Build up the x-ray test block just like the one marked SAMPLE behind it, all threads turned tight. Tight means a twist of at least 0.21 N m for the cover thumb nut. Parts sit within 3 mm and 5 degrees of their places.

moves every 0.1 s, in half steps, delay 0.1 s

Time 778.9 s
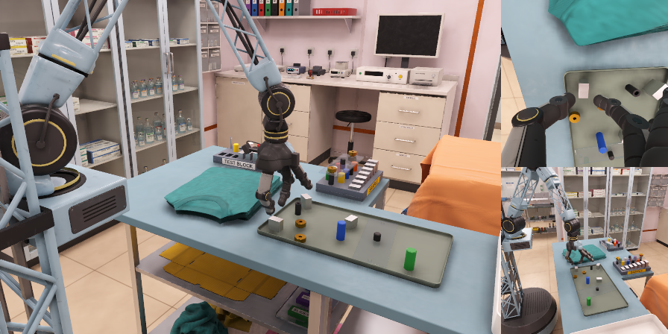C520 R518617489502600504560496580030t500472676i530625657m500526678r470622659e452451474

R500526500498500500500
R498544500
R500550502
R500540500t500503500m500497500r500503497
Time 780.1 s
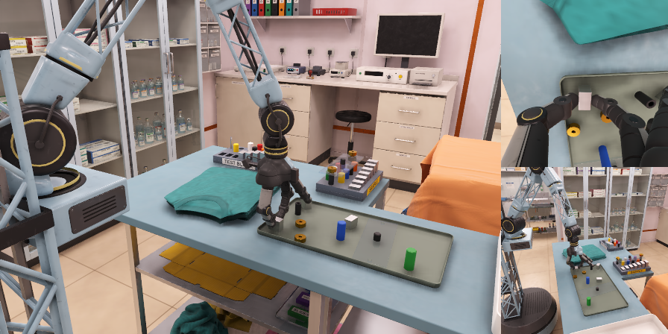C520 R518627489502600503560497580017t500479676i530624658m500520678r470621660e460457477

R497454505500490500500i500492506r500492506
R492428528500478498500t500514495i500492506r500492506
R484416560500466500500i500492506r500492505
R475432593498458500500i500492505r500492505
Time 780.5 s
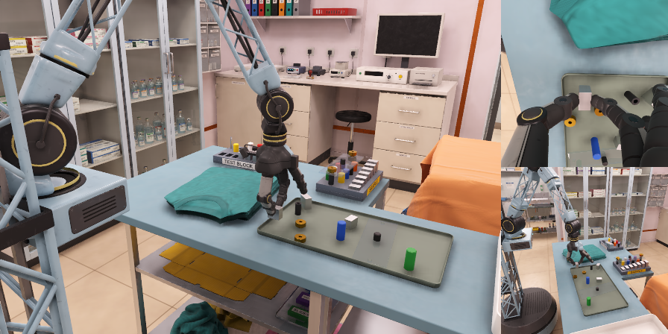C520 R517617493503600503552496586016t500480675i530613666m500519678r470613667e454452475

R469460617498458500500i500492505r500492505
R465488631500458500500t500513495m500478491r500492505e477508546
R464498636500456502500i500494504r500492504
R463500634500456500500
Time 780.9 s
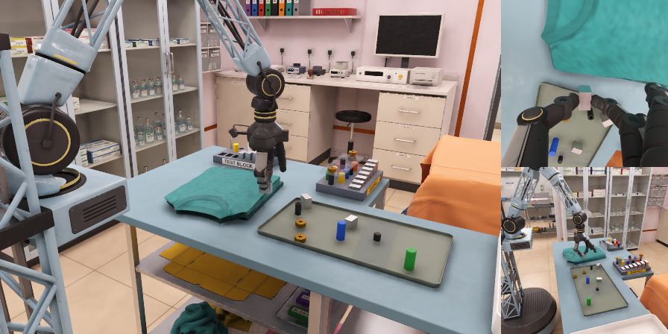C520 R511610516501600503524497597016t500480675i530605672m500519678r470603673e445449480

R465498633500456500500
R463500634502458500500i500500499r500496502
R463498634502458500500
R465498633502458500500i500500499
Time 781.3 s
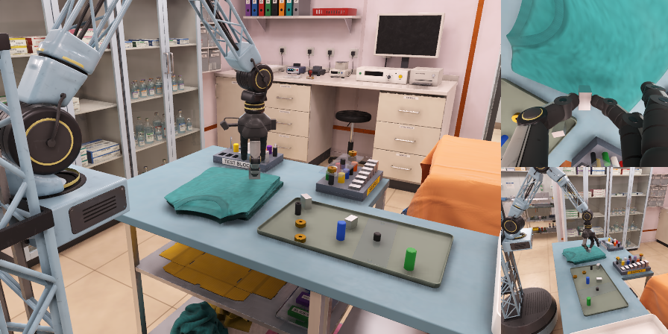C520 R503610544500600503494497600016t500480675i530601674m500519678r470597675e443453491

R465498633502456502500i500496502
R465500633502456502500i500494503
R465500631502456500500
R463500634502458500500
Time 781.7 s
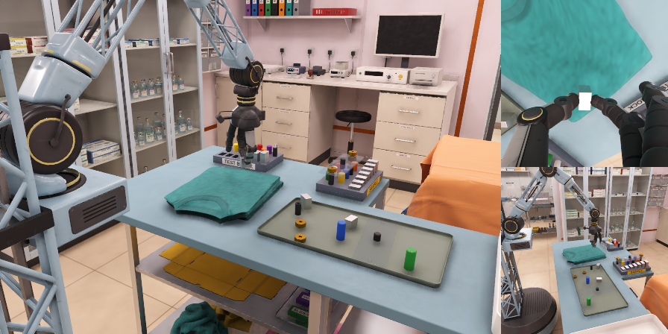C520 R496610571498600503463497593016t500480675i530597675m500519678r470595676e444459501

R463498634502458500500
R465498633502458500500e500550563
R465498631502458500500e499554565
R463500634502456500500
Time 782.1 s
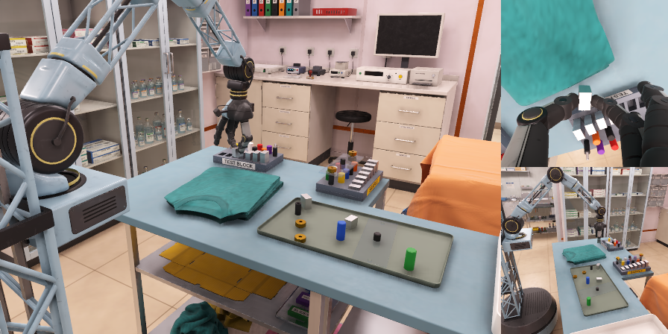C520 R489610598497600502438497578016t500480675i530596676m500519678r470595676e445469513

R465502631502456500500
R467512621502460500500
R471522604502466500500
R482532572502476500500
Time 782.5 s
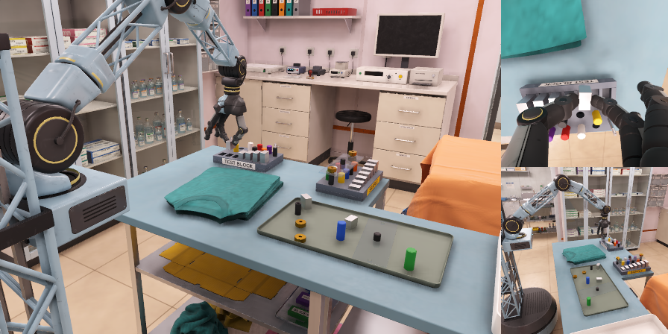C520 R482611623496600501417496556016t500480675i530596676m500519678r470595676e445483527

R494538536502486500500
R499530508502494500500
R500514500
hold
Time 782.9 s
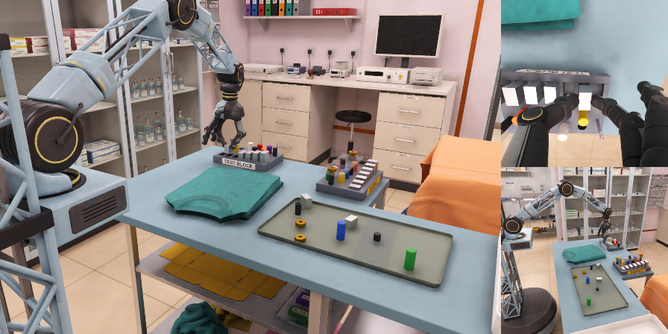C520 R480618630496600501413496548016t500480675i530596676m500519678r470595676e446493534

R500500500502500500500
hold
R500498498
R500500498
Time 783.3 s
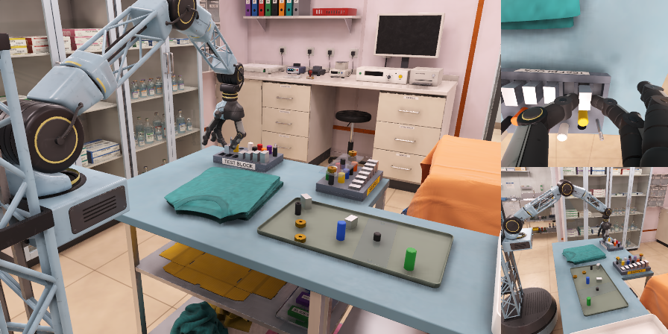C520 R480618631496600502412496548016t500480675i530596676m500519678r470595676e447492534

R502504498500502502500
R502510498499502504500
R502514500
R500518500
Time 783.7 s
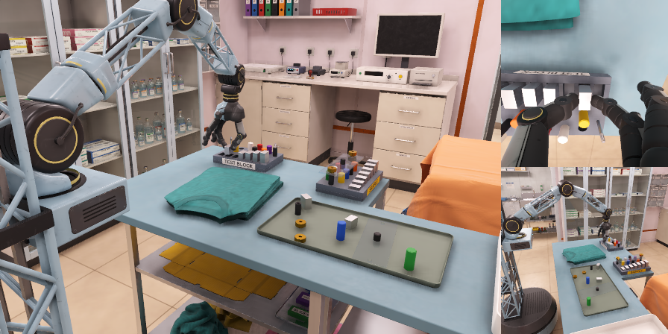C520 R481619630495600502413495549016t500480675i530596676m500519678r470595676e447493534

R500522500
R500522500
R500518498
hold
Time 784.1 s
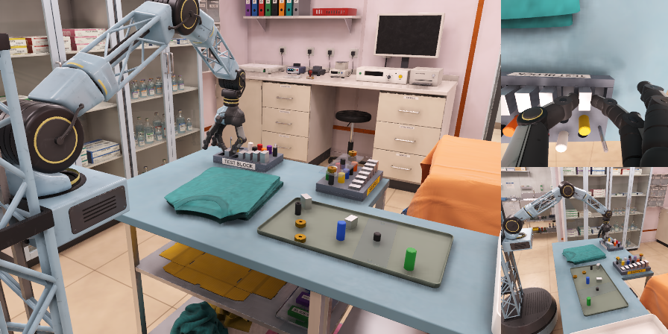C520 R481624630495600501413495549016t500480675i530596676m500519678r470595676e448496535

hold
hold
Rt500512496i500499500m500480492
Rt500505498m500491497
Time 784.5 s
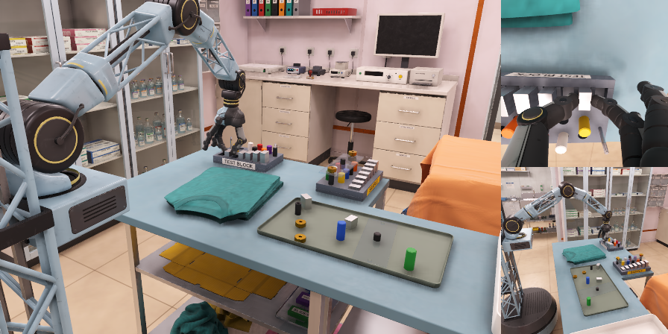C520 R481624630495600501413495549016t500480675i530596676m500519678r470595676e448496535

Rt500499500i500501500m500500501
Ri500501500m500501500
hold
Rt500499500m500500499
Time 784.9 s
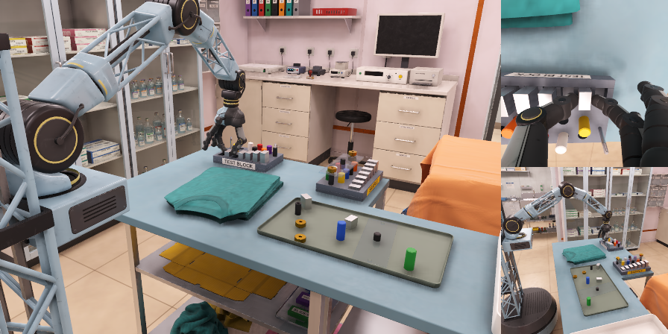C520 R481624630495600501413495549020t500478676i530596676m500521679r470595676e448496535

Rt500498499m500501499
Rt500496499m500503499
Rt500497500m500503500
Ri500514492r500514492
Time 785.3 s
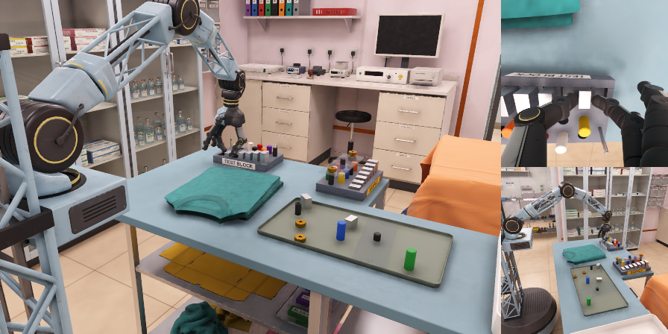C520 R481624630495600501413495549024t500476675i530596676m500523677r470595676e448496535

Rt500497501i500517490m500502501r500517491
R500480500t500494501i500516490m500505501r500517490
R502454498500502500500t500491500i500515489m500508500r500516489
R517438471500508500500i500512491r500513490
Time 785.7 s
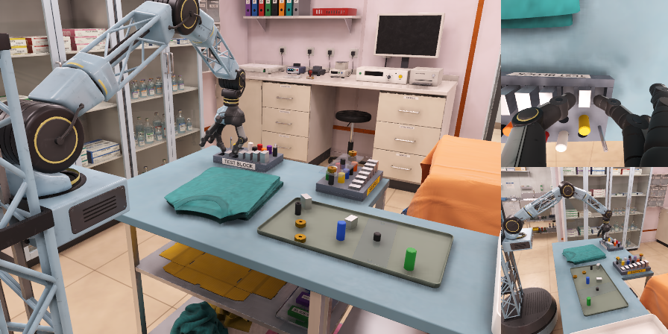C520 R481622630495600501413495549031t500472676i530613666m500527678r470612667e448495535

R539442431500516500500t500495500i500509493r500509492
R560462399500522500500i500505496r500504496
R568480385500524500500r500503497
R569496381498524500500r500503497
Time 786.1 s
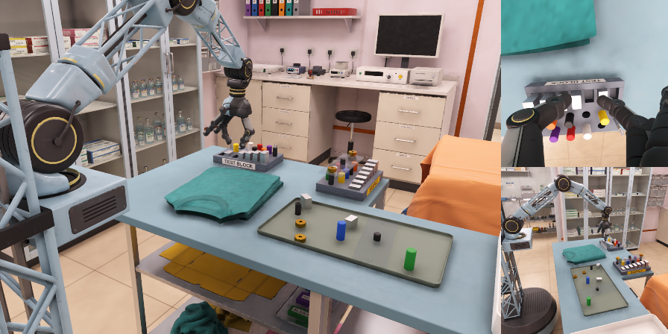C520 R489611616495600503419495559043t500466676i530624658m500532678r470620661e449484525

R571500381498524500500r500503497
R571500381498522500500r500503497e519462444
R571500381498522500500r500503497e517466444
R571500381498524500500r500503497e519468444
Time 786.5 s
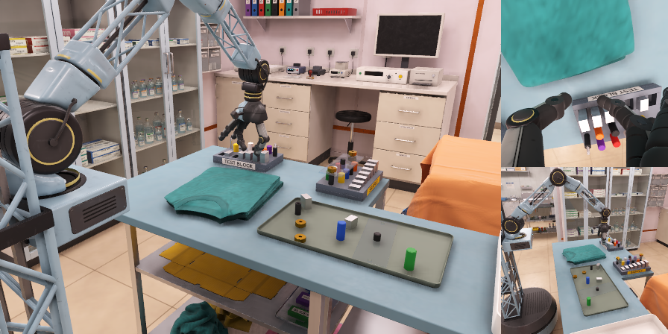C520 R503611592496600503430495571043t500466676i530624657m500532678r470619662e454474513

R571500381500524500500e521472444
R571500381500522500500r500507494
R569500381498522498500
R571500381498524498500r500508493
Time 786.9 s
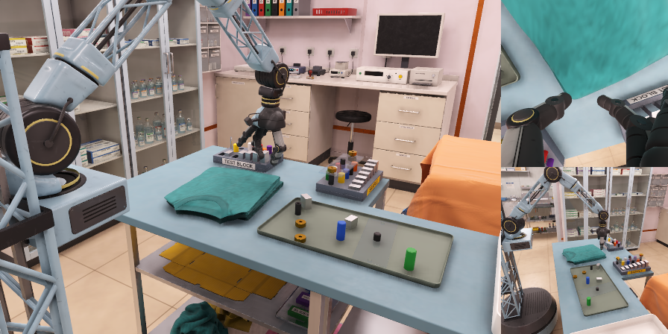C520 R518611568496600504442495582043t500466676i530624657m500532678r470620661e458468501

R571500381498524500500r500503497
R571500381500524500500
R569502381500522500500
R565506390500520498500
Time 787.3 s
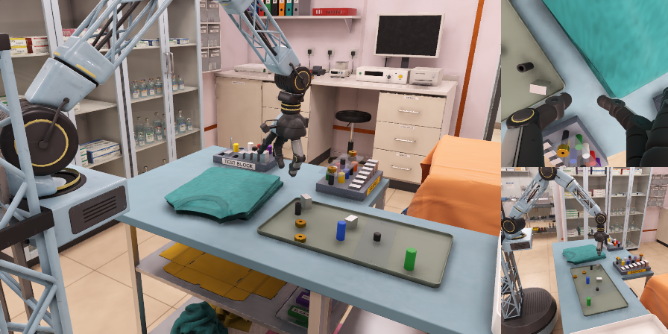C520 R532612544497600504457495590043t500466676i530624657m500532678r470625657e463465490

R559512403498518498500
R541522430498516500500
R525528457500512500500
R511524480
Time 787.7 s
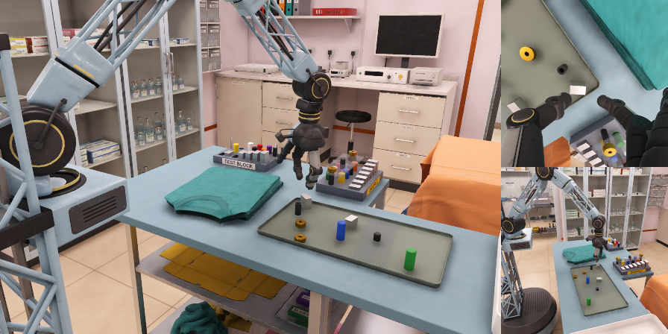C520 R542615526498600504469495595043t500466676i530624657m500532678r470625657e468465482

R503512493
hold
R500498500
hold
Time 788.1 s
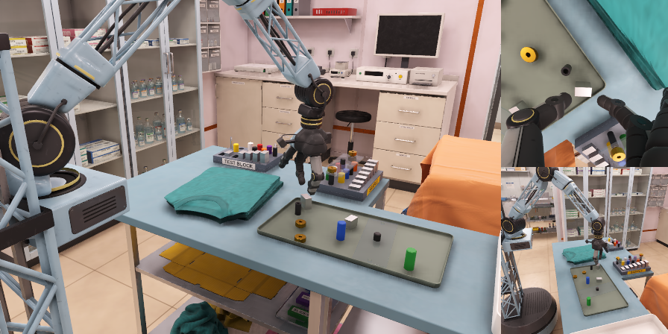C520 R543617524498600504470495595043t500466676i530624657m500532678r470625657e470467481

R500506500498502500500
R500524500
R502540500498502500500
R502544498
R500536500t500502500m500498500
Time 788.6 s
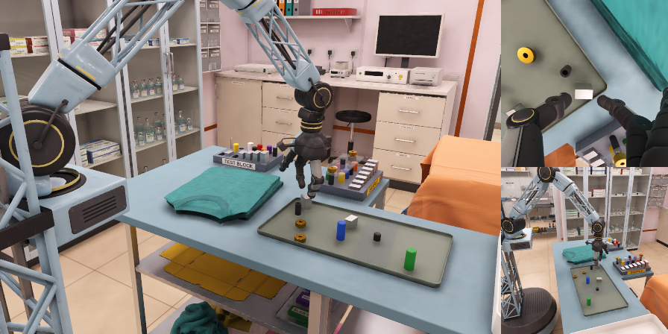C520 R544621524498600503471496596043t500466676i530624657m500532678r470625657e472469483

R498520500t500505500m500495500
R500510500
Rt500505500m500495500
Rt500505500m500495500
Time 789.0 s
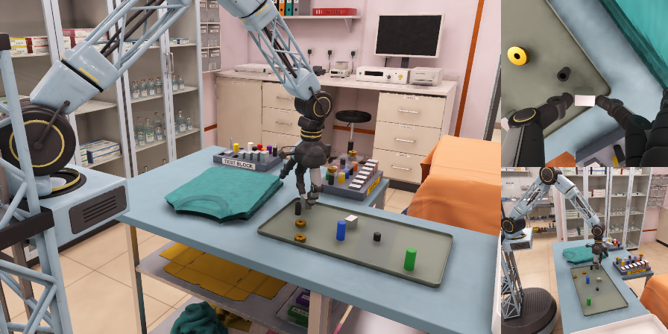C520 R544626524498600503471496596036t500469676i530624657m500529678r470625657e474472484

Rt500501500m500499500
Rt500505498i500497503m500491497r500497503
R498498500t500511496i500493506m500483494r500493506
R498480500500492500500t500514495i500493506m500478492r500493506
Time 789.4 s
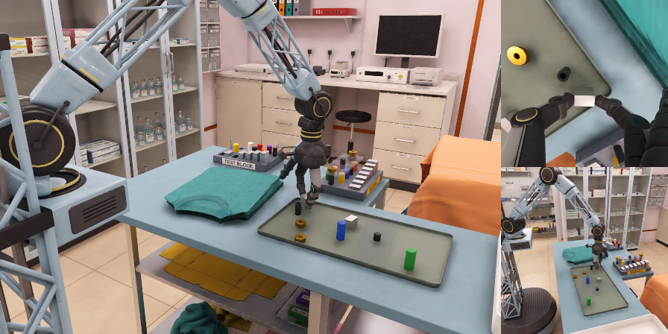C520 R544626524498600503471496596032t500471676i530623658m500526678r470624658e475472484

R498452502500482500500i500492506r500492506
R496416511500464500500t500514496i500492506r500492506
R487390522500448500500i500492506r500492506e455450475
R472390549498436498500i500492505r500492505e453456486
